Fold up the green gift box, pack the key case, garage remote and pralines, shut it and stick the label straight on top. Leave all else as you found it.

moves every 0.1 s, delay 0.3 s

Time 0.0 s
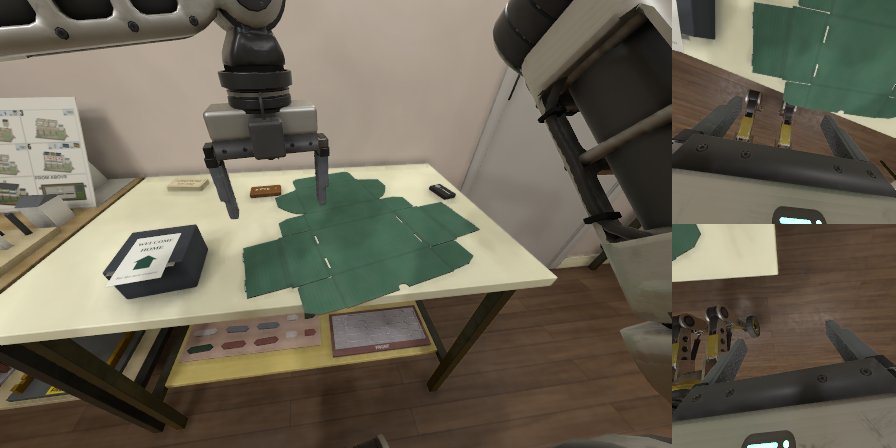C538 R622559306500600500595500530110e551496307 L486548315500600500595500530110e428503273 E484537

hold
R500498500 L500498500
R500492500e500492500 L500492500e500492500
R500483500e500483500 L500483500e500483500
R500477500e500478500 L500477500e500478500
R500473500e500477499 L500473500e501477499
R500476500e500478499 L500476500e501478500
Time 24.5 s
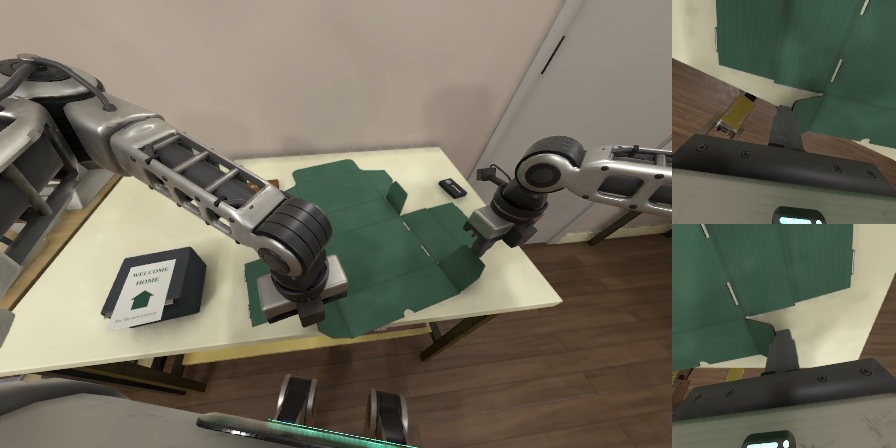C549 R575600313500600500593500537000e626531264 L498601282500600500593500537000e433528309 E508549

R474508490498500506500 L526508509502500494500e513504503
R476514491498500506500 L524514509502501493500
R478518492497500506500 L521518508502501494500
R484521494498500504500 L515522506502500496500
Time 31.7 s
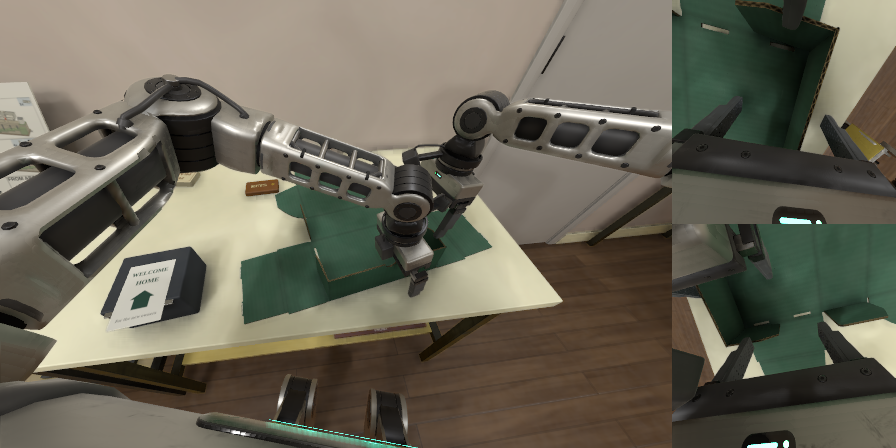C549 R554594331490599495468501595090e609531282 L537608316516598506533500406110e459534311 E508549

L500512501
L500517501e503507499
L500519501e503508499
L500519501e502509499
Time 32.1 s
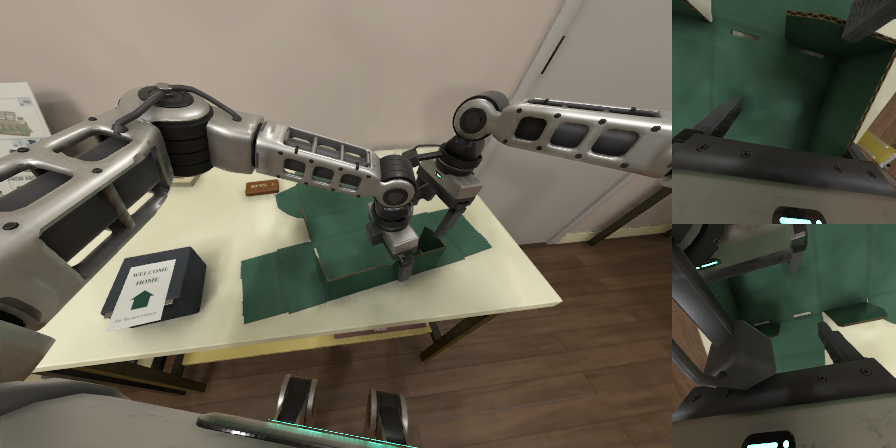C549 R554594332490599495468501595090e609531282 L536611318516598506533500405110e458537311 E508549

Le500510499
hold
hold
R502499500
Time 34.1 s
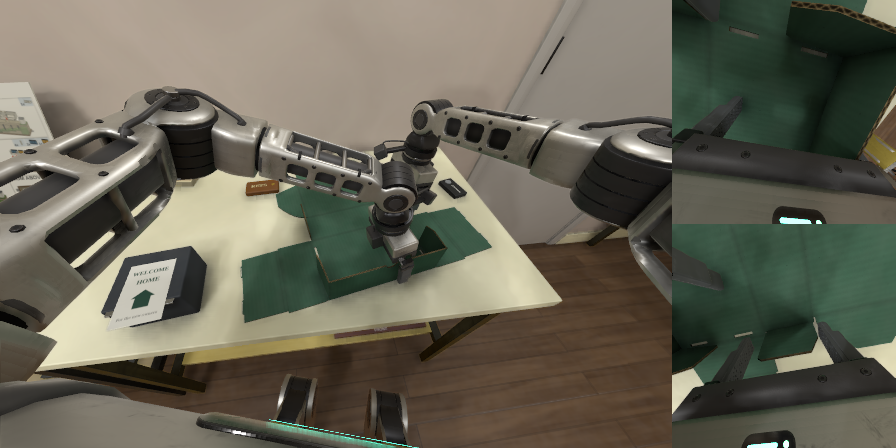C549 R546604355490599497467499595091e585538295 L536612318516598508533502406110e459537312 E508549

R506488488
R507488485
R508489481498500499495
R508492479
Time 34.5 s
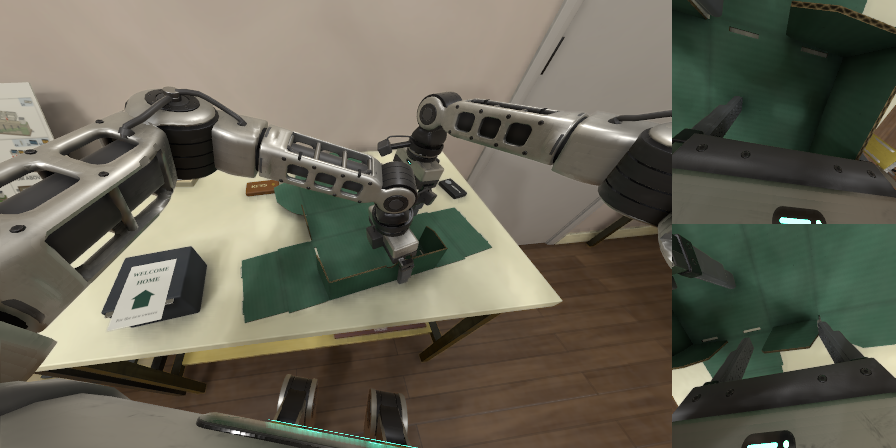C549 R547599352489599499468498595092e591535293 L536612318516598508533502406110e459537312 E508549

R509495477497500499495
R509498476
R510502476496500499496
R510506476
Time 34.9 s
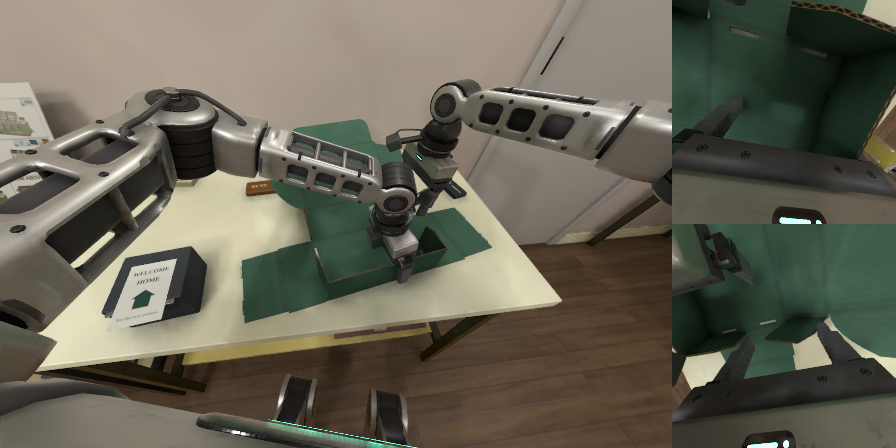C549 R549593345489599500468497595084e600532289 L536612318516598508533502406110e459537312 E508549

R509509477496500500490e514499490
R508513481
R506514486497500499487
R504516491
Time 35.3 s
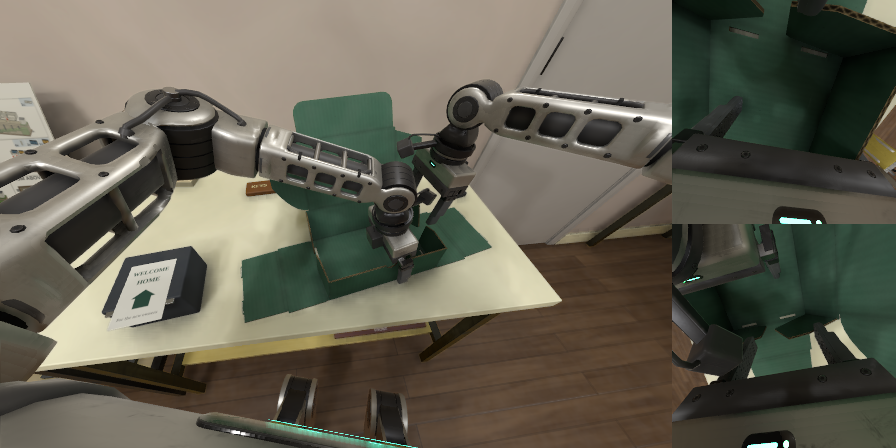C549 R553592336489599499468497595071e607531284 L536612318516598508533502406110e459537312 E508549

R503514495
R503515495
hold
hold
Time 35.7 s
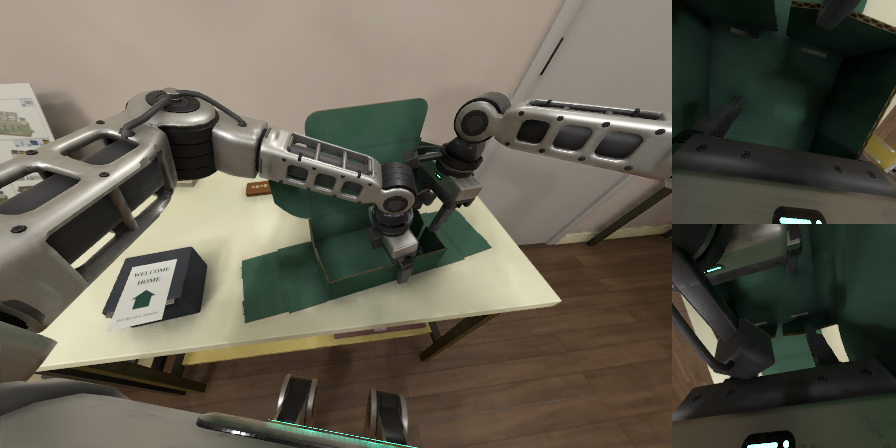C549 R554594332489599499468497595057e610531282 L536612318516598508533502406110e459537312 E508549

R503514496 L500502501
L500486501e495489501
L500465501
L499450500
L490452497498496499500
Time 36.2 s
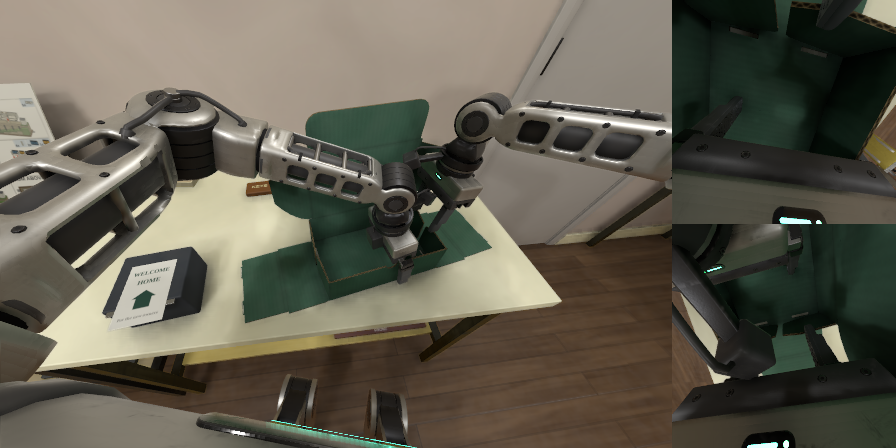C549 R554594332489599499468498595056e610531281 L536610318515599507533502406110e458535311 E508549

L479460494498491500460
L465476491497483501460e468481498
L455492488497476502460e461485496
L450501485497473502460e458491494
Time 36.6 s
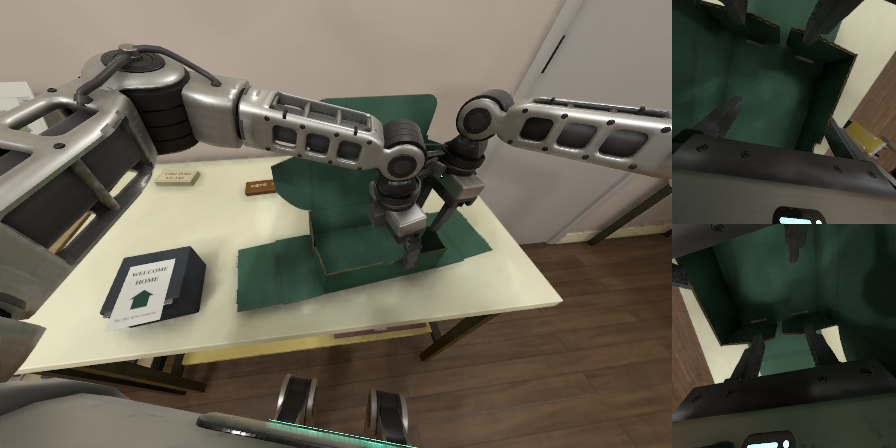C549 R554594332489599499468498595056e610531281 L533592317516599506537500407110e452524311 E508549

L449502485496473502460e456494491
L449501486496473501470
L449502485497473502500
L449502485497473502500
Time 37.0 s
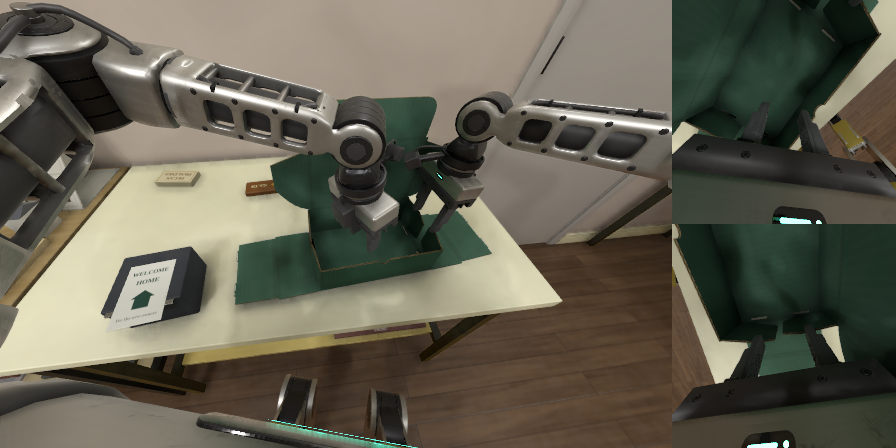C549 R554594331489599498468498595057e610531281 L514588311512599508566498425017e434520308 E508549

L449503485496473502500
L450507487496473502500
L451511489497473502500e459506472
L453519491497473502500e461510470
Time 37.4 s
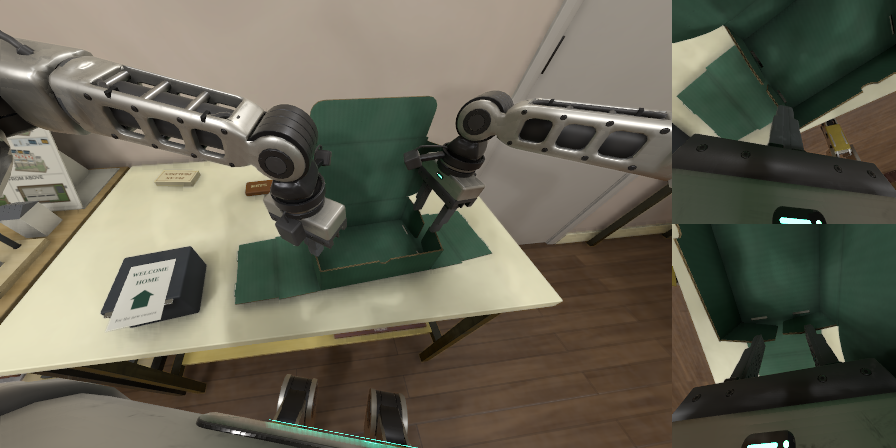C549 R554594332489599498468498595057e610531282 L492588304508599507590496457000e414520300 E508549

L455524494496473502500e465516469
L458526495496475502500e469516469
L462525496497477502500
L470520496498481502500
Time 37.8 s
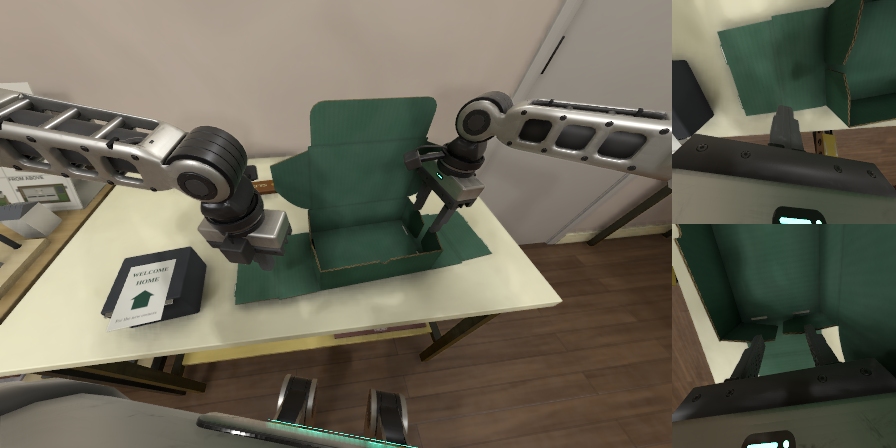C549 R554594332489599498468498595057e610531282 L471594299503600504600497497000e397525287 E508549

L477515498498486502500
L488508499499493501500
hold
hold
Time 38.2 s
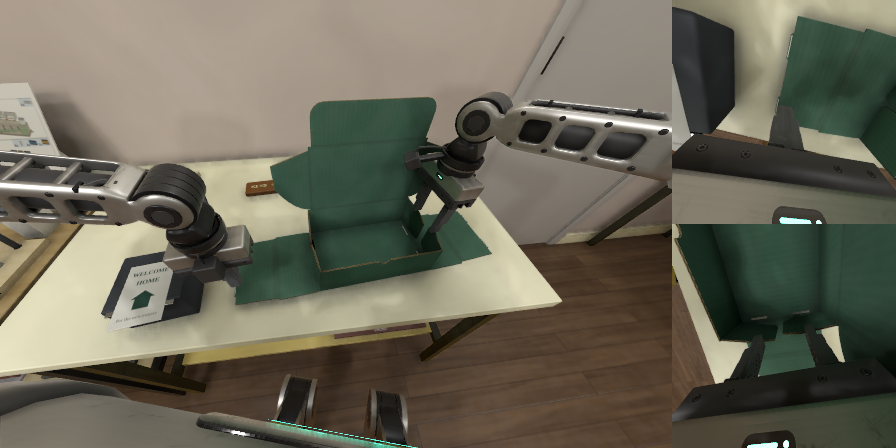C549 R554594331489599498468498595057e610531282 L455605296500600500595500530000e389530275 E508549

hold
hold
L500501502
L501501503
hold
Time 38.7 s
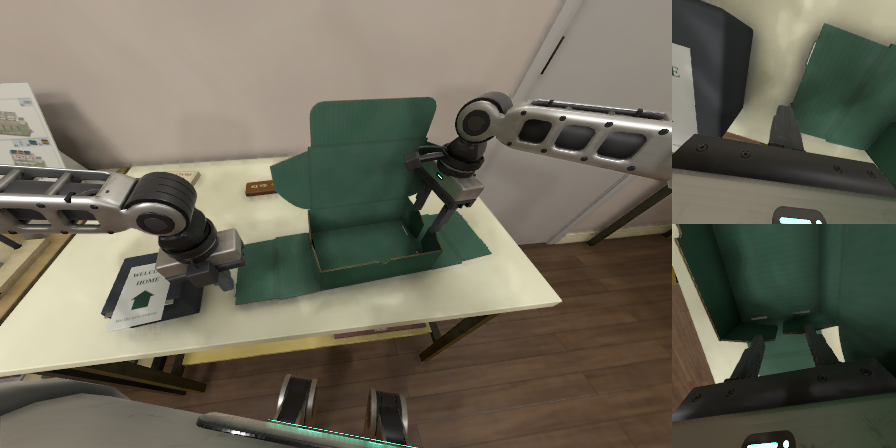C549 R554594331489599498468498595057e610531282 L454605296500600500595500532000e388530274 E508549

hold
hold
L497506511500502500500
L494512522500505500500
L494514526500507500500
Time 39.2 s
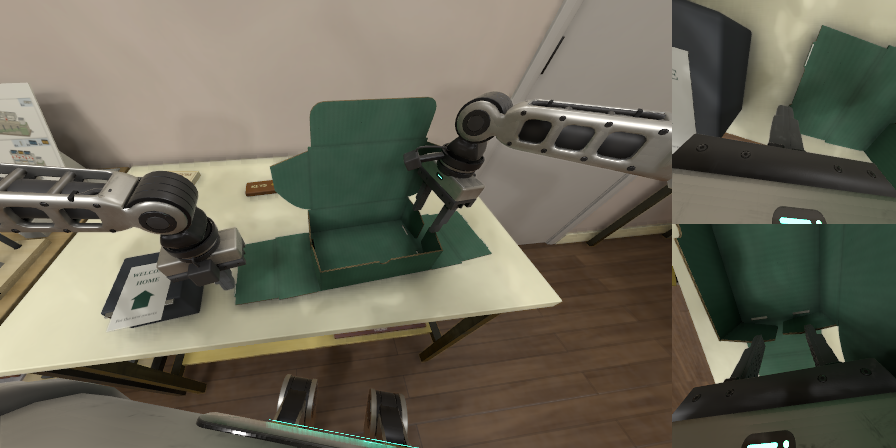C549 R554594331489599498468498595057e610531282 L454605296500600500595500532000e388530275 E508549

L495513523500507500500
L497512515
L500510506
L505506502
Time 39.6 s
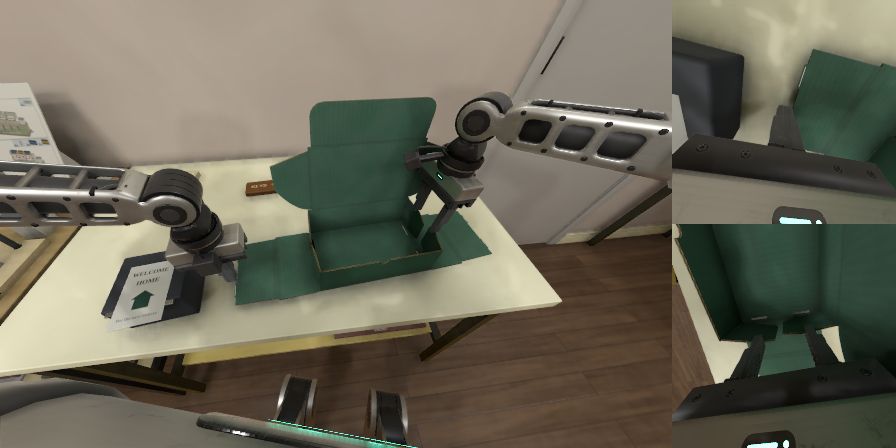C549 R554594331489599498468498595057e610531281 L451611306500600500597500523000e390531277 E508549

L509502502
L509502503
L509501503500501499500
L509495503
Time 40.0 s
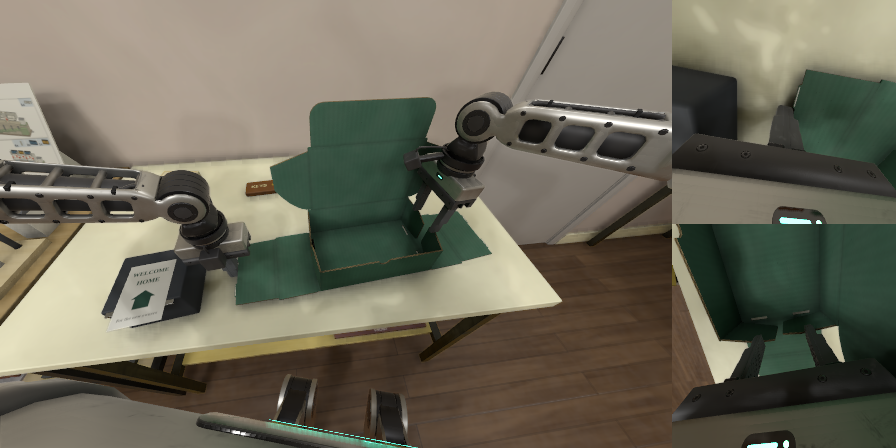C549 R554594332490599498468498595057e610531282 L451613307499600500597501523000e391532279 E508549

L509488502
L509481502e501489501
L512478503e502489503
L517476504e507491508
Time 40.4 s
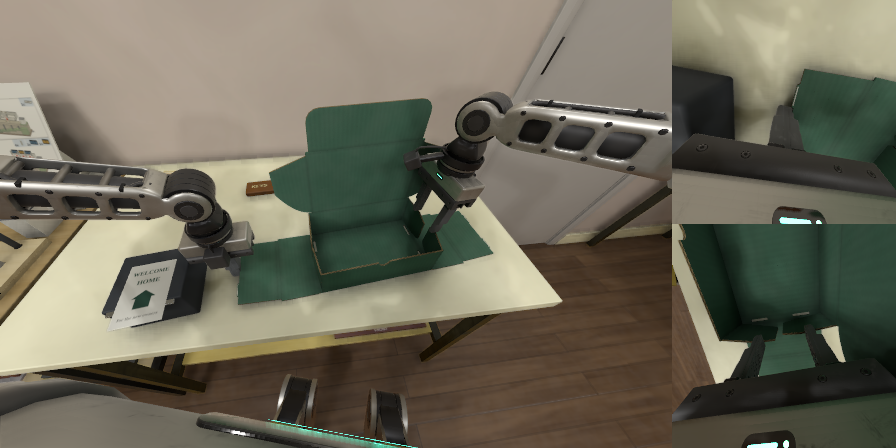C549 R554594331490599498468499595057e610531282 L453611308498600500598502522000e392531280 E508549

L519478504500500499500e510491511
L507488501
L491501498
L482515496
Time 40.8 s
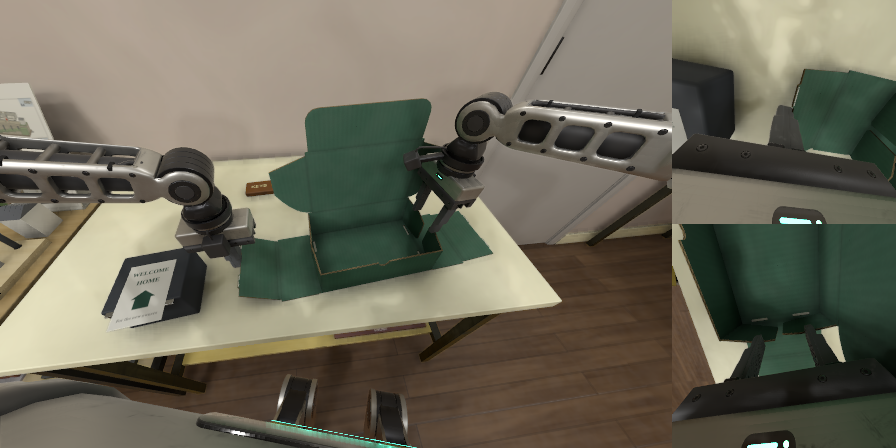C549 R554594332490599498468498595057e610531282 L457602309499600500598501522000e394527283 E508549

L483524497
L488528498
L494526499
L498516500
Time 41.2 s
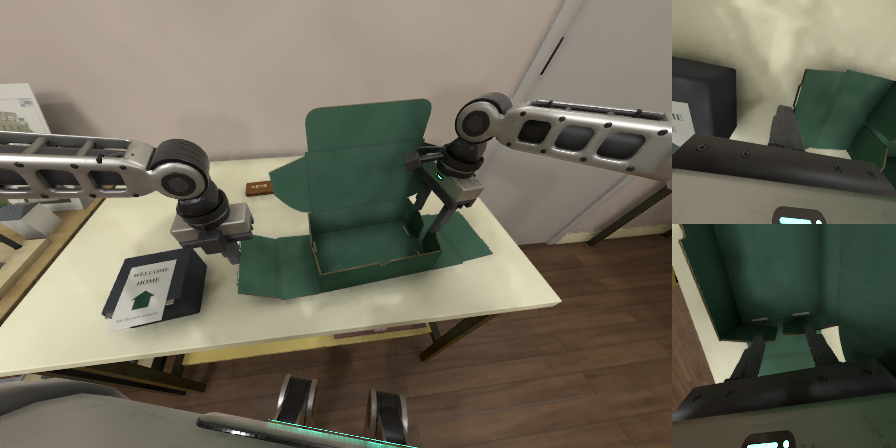C549 R554594332490599498468498595057e610531282 L453604308500600500598500522000e390530278 E508549

L500506501
hold
hold
L500499496500499500500
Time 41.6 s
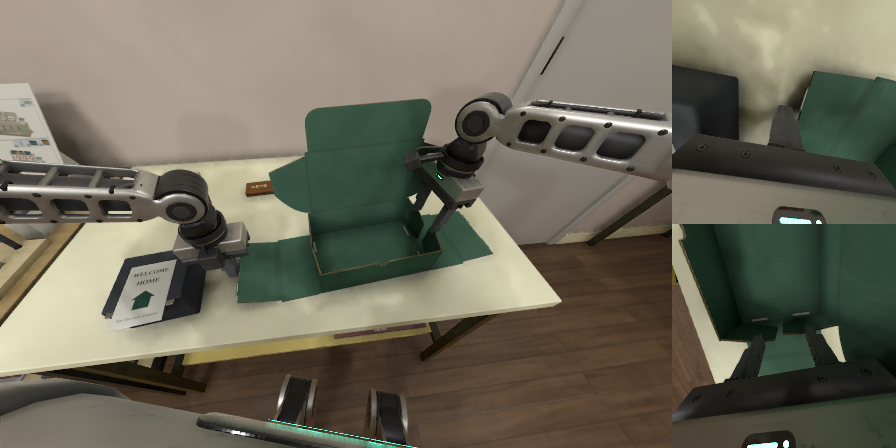C549 R554594331490599498468498595057e610531282 L451613307500600500598500522000e390532278 E508549

L501497493500498500500
L505498496
L510499500
L509495502
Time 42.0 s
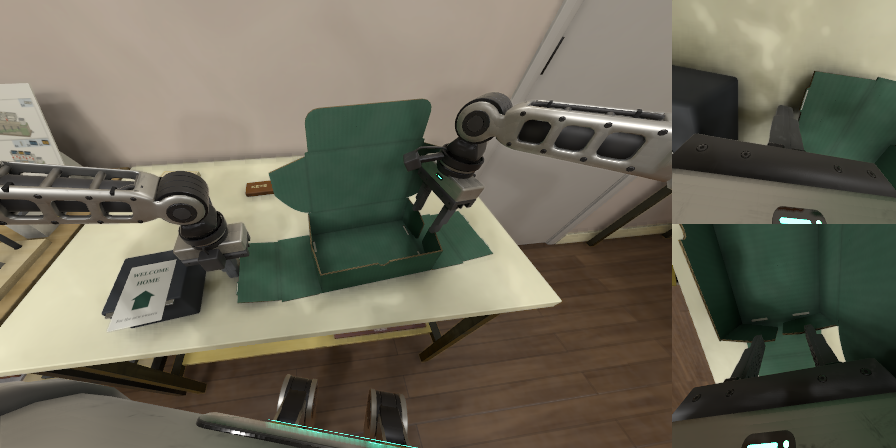C549 R554594332490599498468498595057e610531282 L451612305500600500597500524000e389532277 E508549

L506488502
L508482503
L511481504e506489507
L513482504
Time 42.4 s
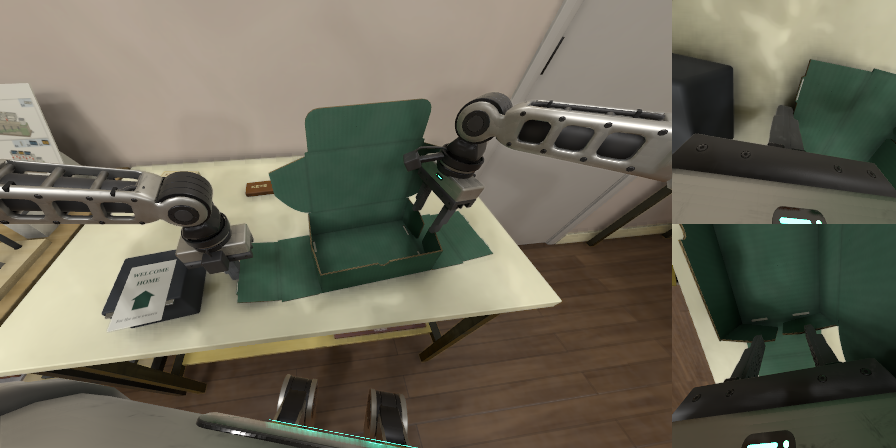C549 R554594331490599498468498595057e610531282 L454610305500600500597500524000e391531279 E508549

L515485505
L516488505
L517490505500500500512
L517491505
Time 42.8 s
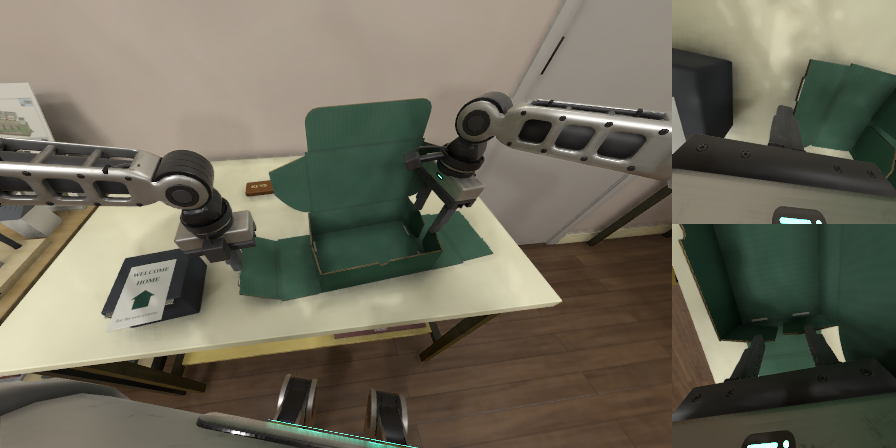C549 R554594332490599498468498595057e610531282 L459602306500600500597500524000e394527283 E508549

L516491505500500499519
L514487505501500496500
L514483505502500492518
L517482505503500488500
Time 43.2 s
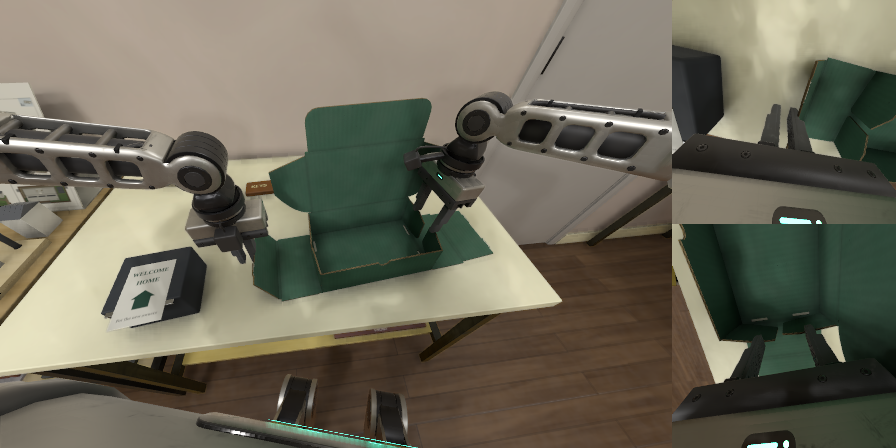C549 R554594332490599498468498595057e610531282 L465597308500600500597500524028e398525288 E508549

L522484506503500486517
L526488507503500484500
L529492507503500484513
L531498508503500486500
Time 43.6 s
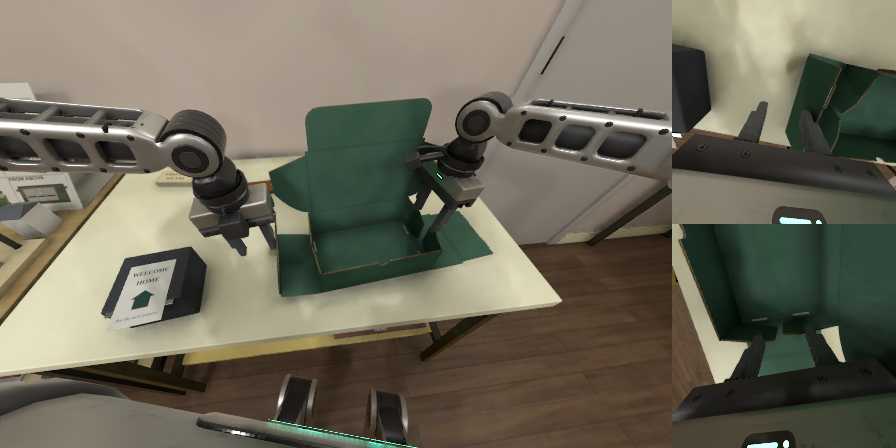C549 R554594332490599498468498595057e610531282 L472589310516599504596484524063e396524285 E508549

L533503508503500488500e508503510
L533507508502500491500e514502515
L532509508501500494500
L529511507
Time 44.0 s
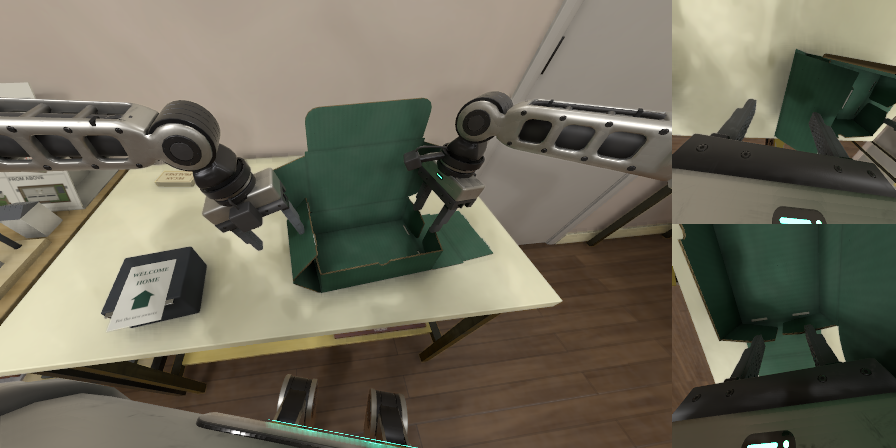C549 R554594331490599498468498595057e610531282 L485588313536593509590463522075e397526287 E508549

L524513506
L516515505499500502500
L509515503499500504497
L505514502499500508500
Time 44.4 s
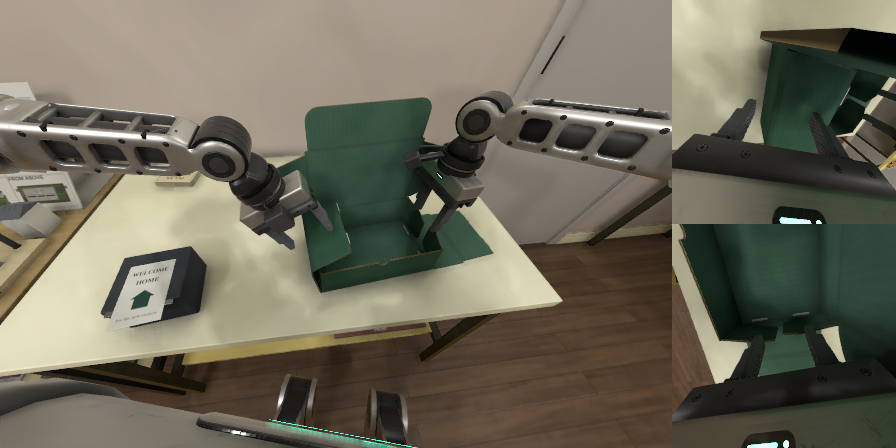C549 R554594331490599498468498595057e610531282 L496591316541591510588458522076e406528295 E508549

L502514501497500511494
L501512501497500512500
L498511501497500513492
L497511501496500515500
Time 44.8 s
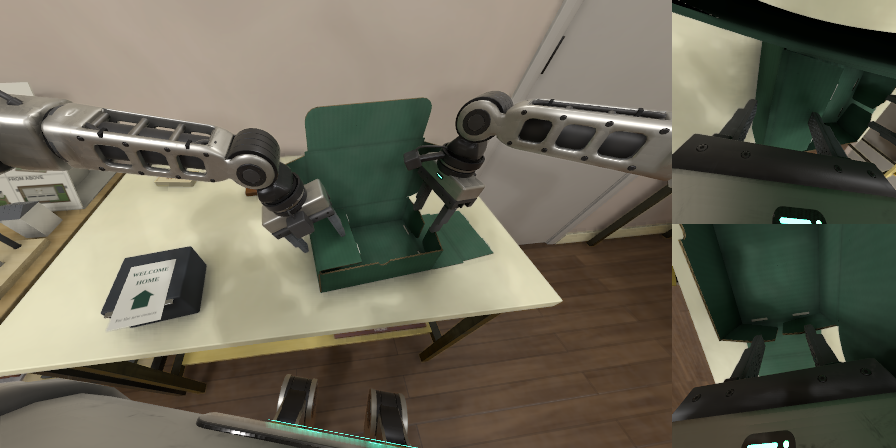C549 R554594332490599498468498595057e610531282 L500597317534594509591465522067e414528301 E508549

L497512501497500516492e529492512
L497514504504500516500
L497516507512499515493
L496516508515499511500
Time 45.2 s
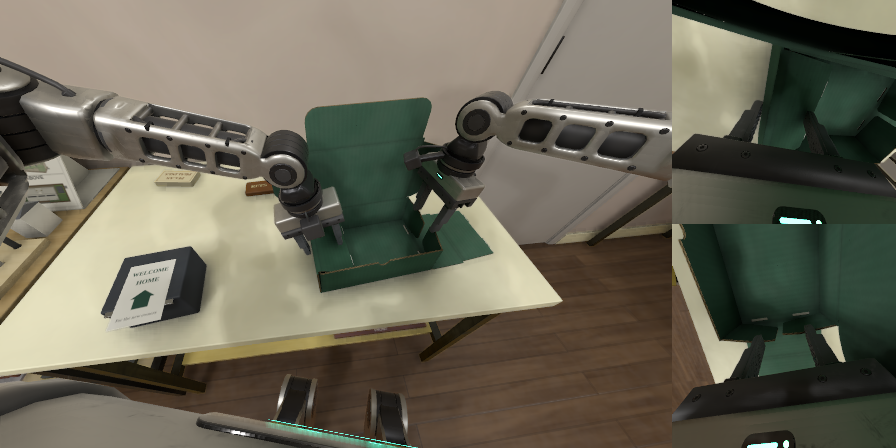C549 R554594332490599498468498595057e610531282 L499601317514599504596485524051e425526306 E508549

L496513508516500507490
L494510508516500504486
L495507507515500503465
L495505504509500502500
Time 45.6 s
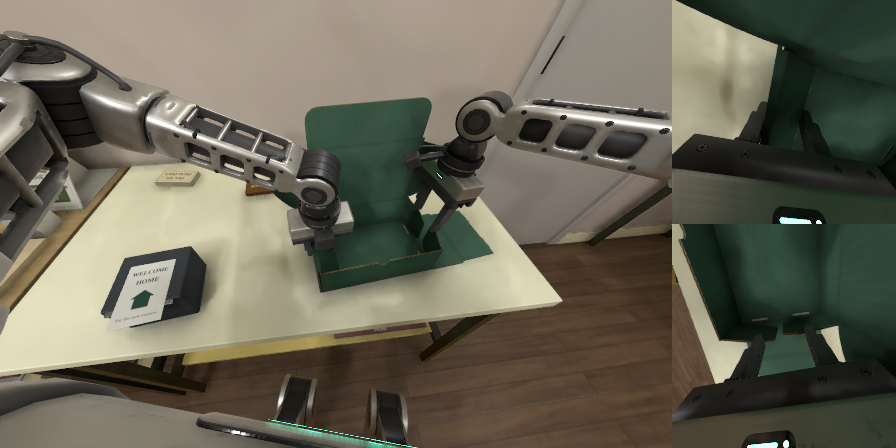C549 R554594332490599498468498595057e610531282 L497607319494598520597501524036e434525309 E508549

L495506503
R501515497498500500500 L498506502
L497505502
L497505502
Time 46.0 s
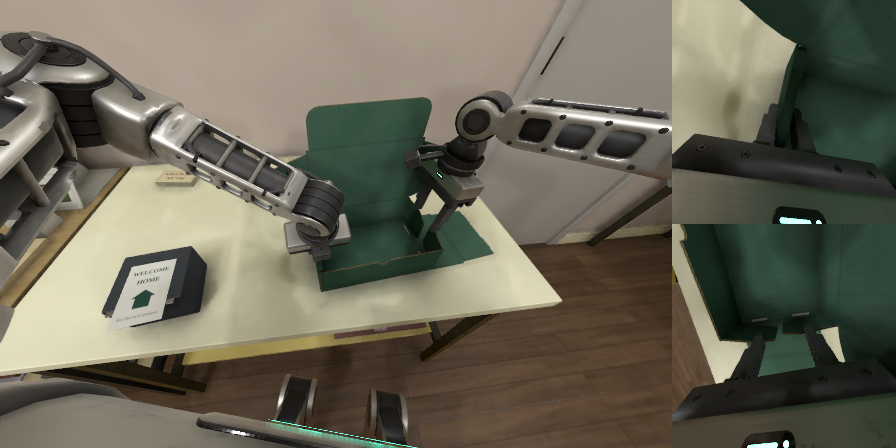C549 R554594332490599498468498595057e610531282 L495608320492593536597499524009e435525310 E508549

L497505502
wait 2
L496510502499499506508
L496515502498499512500
L494519501497499515508e529506505
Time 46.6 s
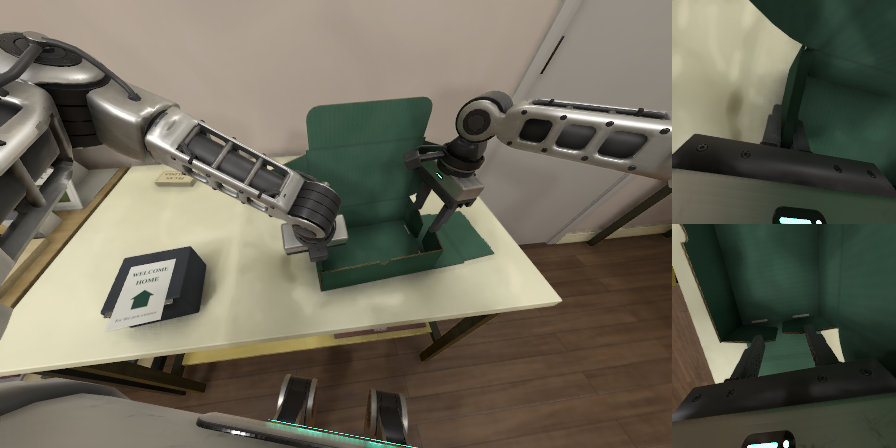C549 R554594332489599498468498595057e610531282 L494608320492593536597499524009e435525309 E508549

L494522501496499516508
L494521502499499515508
L494521503501499513508
L495521502500498510508
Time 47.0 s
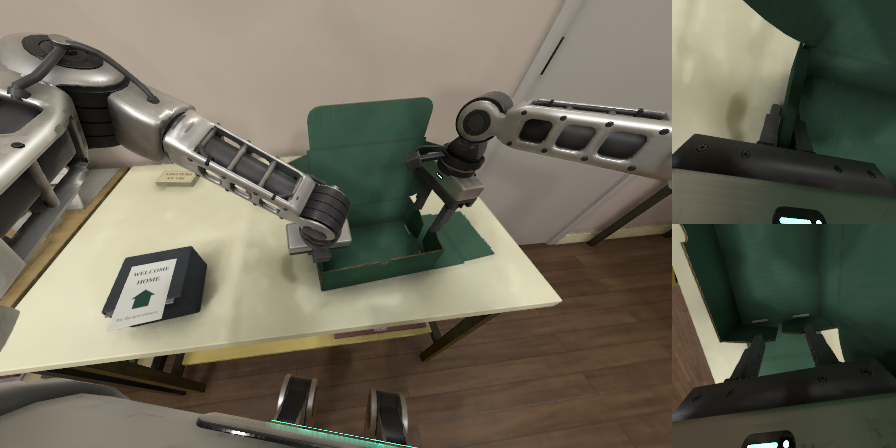C549 R554594332490599499468498595057e610531282 L494609321483592535597510522016e441525311 E508549

L495522500497496508500
L496523500497496507508
hold
R501503503499500500500 L501502502499500500500
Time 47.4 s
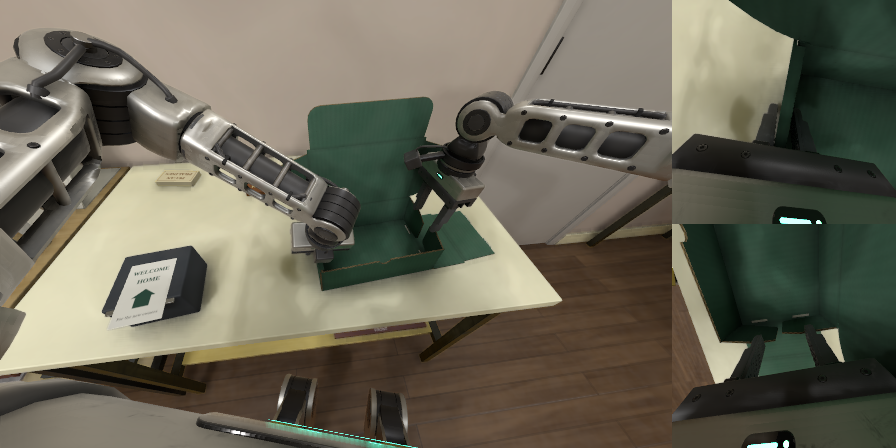C549 R554594332490599499468498595057e610531282 L493610321477591535596516521020e444525312 E508549

L501502502500500500508
hold
L500503501500500502508
R500503500500500500500
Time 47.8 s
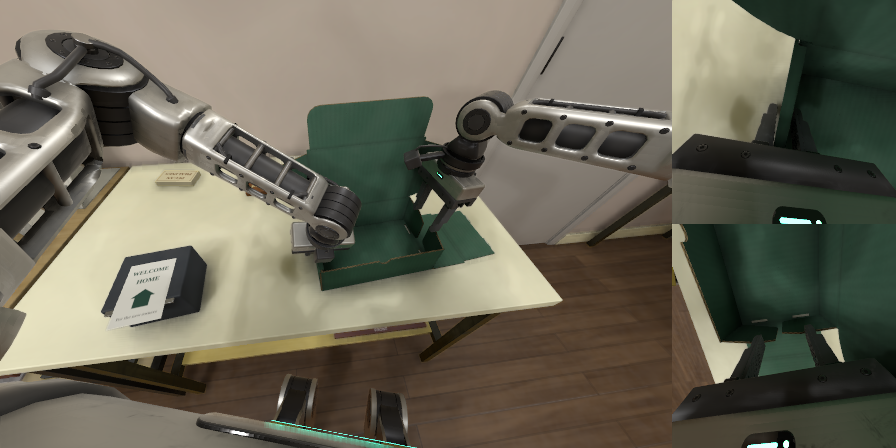C549 R554593332489599498468498595057e610530281 L493609320478592533596515522020e442524310 E508549

R504500500500502500500 L500507501501500500490
R511492500499506500500 L500515502502499498500
R518488502499512499500 L498519502503499499492
R524492504499520499500 L499518502504499496493
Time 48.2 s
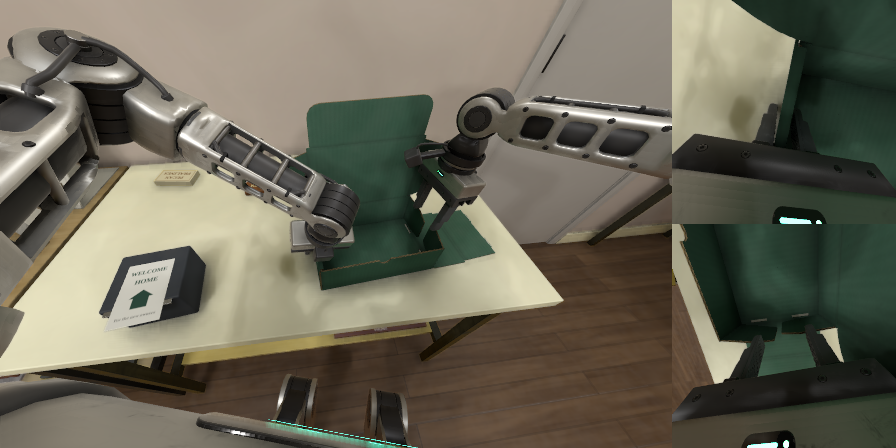C549 R555593332489599499469498595058e610530281 L494609321482592534597511522016e441525310 E508549

R526500504499525499460 L499517502504499496494
R528502503498527499460 L498517502504500500495
R527502503498527498460e509496490 L498517502503500502495
R527503504498527498472 L498517502503500503495
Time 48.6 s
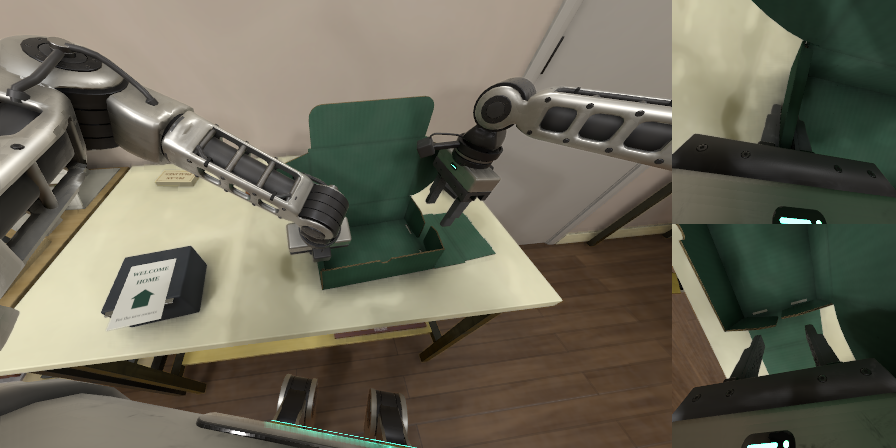C549 R563589333490600500490499599058e615529277 L495610321490592537597501523010e436526310 E508549

R527504504499527498500
R528505504498527498500
R526508505498527499500
R524511506499527499500
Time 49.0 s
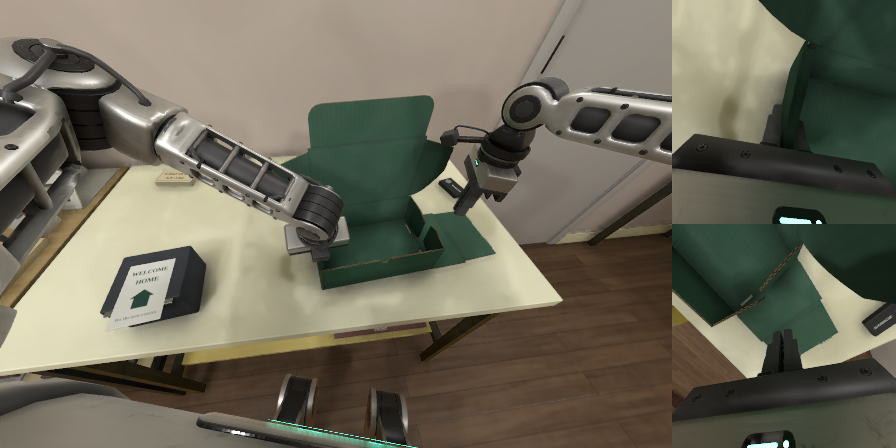C549 R574590334493600501530501595000e619528273 L495610322491592537597500523009e436526310 E508549

R523515507499527498500
R521517508498527498500e499502501
R519519508498527498500
R518519508499526498500
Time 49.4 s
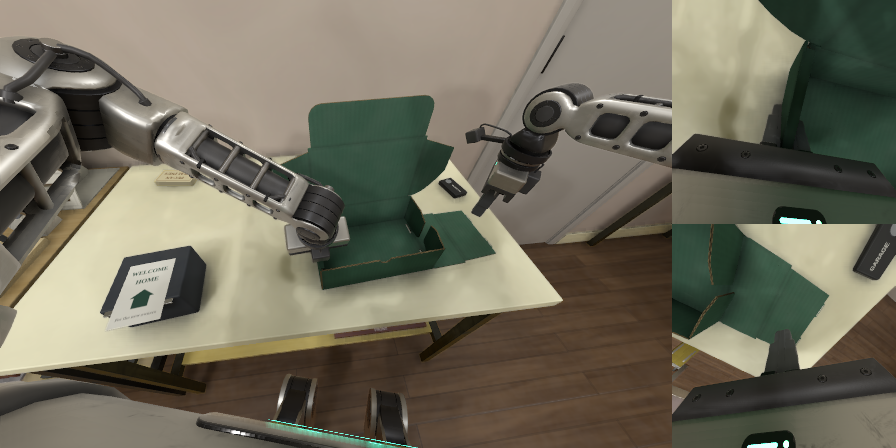C549 R585593336495600502566501576000e620530271 L495610322491592537597500523009e436526310 E508549

R518520508499525498500
R517519508499524499500
R513514506499519499500
R506508503
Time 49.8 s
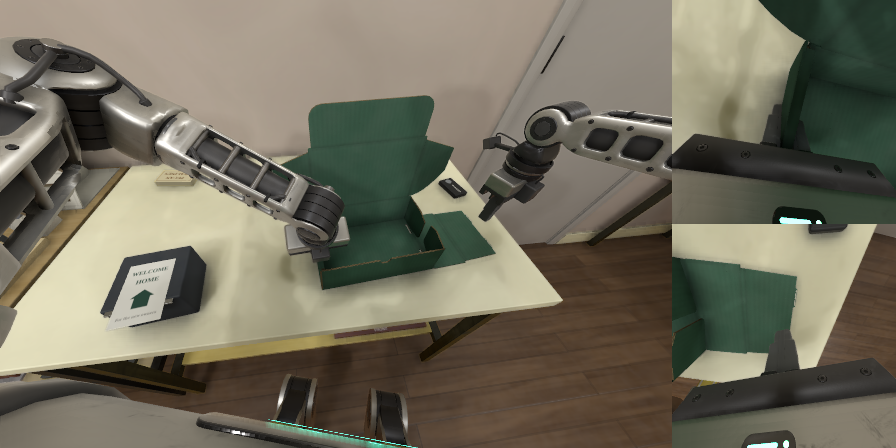C549 R593601339499600501590501544000e619533273 L495610322491592537597500523009e436526310 E508549

R501503502500502500500
hold
hold
hold
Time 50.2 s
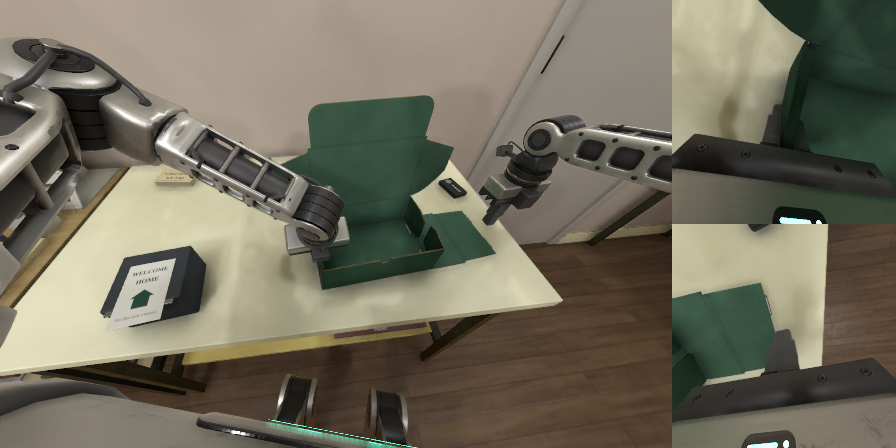C549 R598605340500600500597500523000e619535273 L495610322491592537597500523009e436526310 E508549

hold
R500502503
hold
R500502502
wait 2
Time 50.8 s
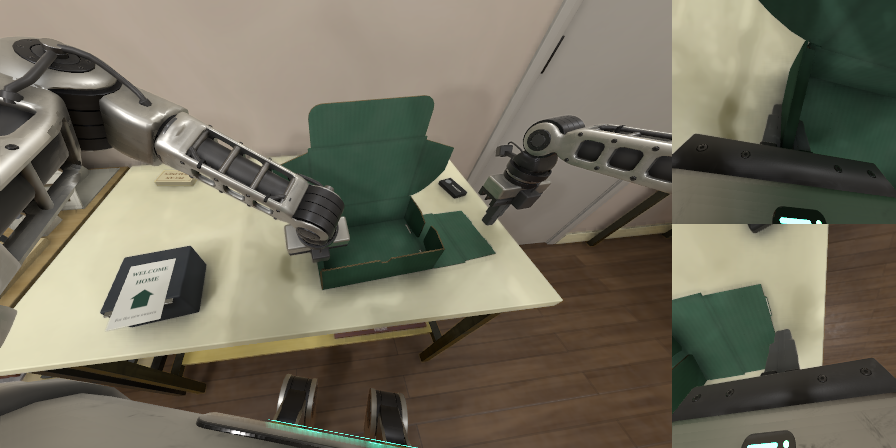C549 R598605341500600501597500523000e618535274 L495610322491592537597500523009e436526310 E508549

R501511499499501500500
R502520497499502500500
R502520498
R500513500
R495507500e499499501
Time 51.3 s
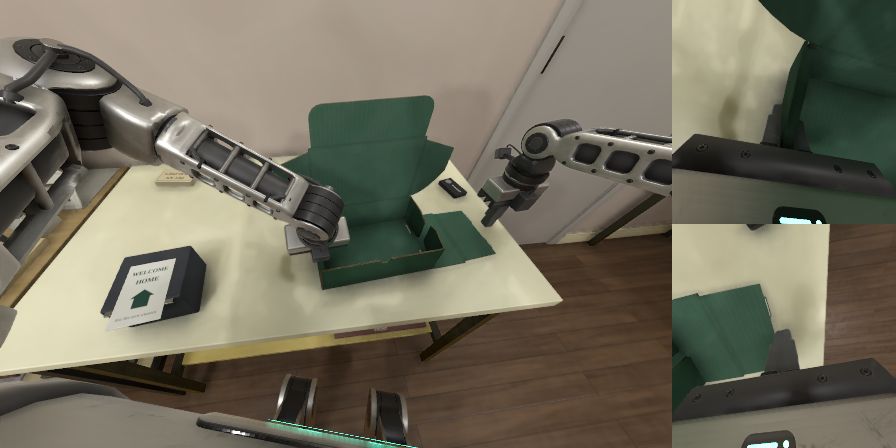C549 R598609340500600500598500522000e618536274 L495610322491592537597500523009e436526310 E508549

R491503500
R491503500
R495502500
R496496500
